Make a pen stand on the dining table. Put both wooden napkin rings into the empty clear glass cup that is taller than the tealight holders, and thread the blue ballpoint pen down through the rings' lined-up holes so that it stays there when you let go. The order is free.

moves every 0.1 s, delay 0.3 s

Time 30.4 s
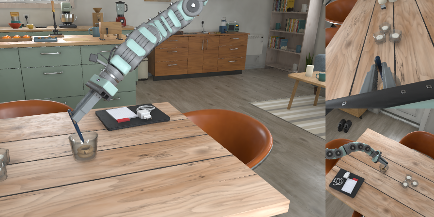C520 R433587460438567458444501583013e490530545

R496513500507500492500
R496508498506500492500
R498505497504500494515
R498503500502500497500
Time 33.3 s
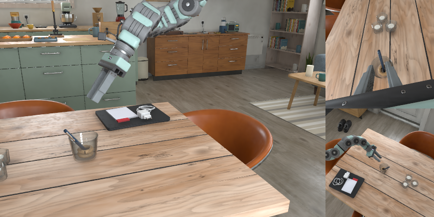C520 R446572469449579465444500583028e486519550

hold
hold
hold
hold
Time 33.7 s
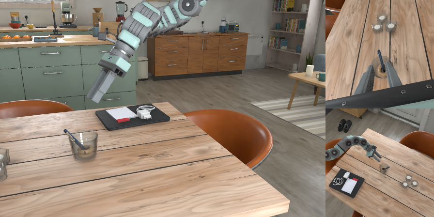C520 R446572469449579465444500583028e486519550

done
